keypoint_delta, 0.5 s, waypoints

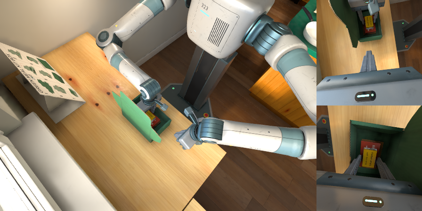R 24 921 424, -1 100 0, -71 0 -71, 61. L 156 783 265, -24 94 24, 71 0 71, 0. Base. Camera 983, 8 88 46, 100 -9 0

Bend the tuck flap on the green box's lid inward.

R480448522 L499499500501500500501500500 B500500500
